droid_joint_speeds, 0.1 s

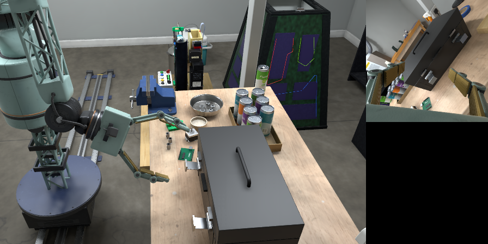R joints 63 54 108 -66 -56 -102, 672 -692 1059, 90 -9 -43, -42 -46 -78, 150. Torso joints 265. Base. Camera 635 -1416 1713, 7 80 -59, 100 -9 0

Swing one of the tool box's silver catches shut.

[-0.13, -0.05, -0.14, -0.41, 0.35, 1.46, 0.15, 0.000, 0.000, 0.000, 0.00]
